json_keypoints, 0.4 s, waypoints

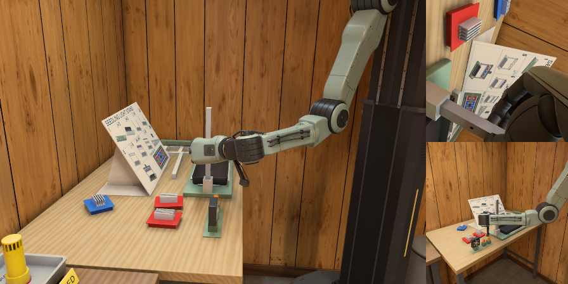R 594 -146 155, -44 -86 -28, 90 -44 -5, 11, tips 19 39 148, 27 69 150, 5 69 149, -16 67 145. Base. Camera 1021 808 489, -41 -87 -27, -91 42 1
{"arm": {"points": [646.2, -43.3, 188.0, 579.7, -139.0, 155.8, 607.5, -152.8, 154.2], "thumb": [19.2, 38.8, 148.1], "index": [26.9, 69.2, 149.6], "middle": [5.5, 68.7, 149.4], "ring": [-16.4, 67.1, 145.1]}, "base": [0.0, 0.0, 0.000]}

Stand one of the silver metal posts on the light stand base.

{"arm": {"points": [646.5, -43.3, 178.2, 584.9, -141.5, 145.6, 602.8, -150.4, 144.6], "thumb": [18.0, 52.8, 143.6], "index": [26.4, 60.0, 146.4], "middle": [5.6, 65.8, 148.0], "ring": [-16.0, 64.5, 144.0]}, "base": [-0.1, 0.0, 0.000]}
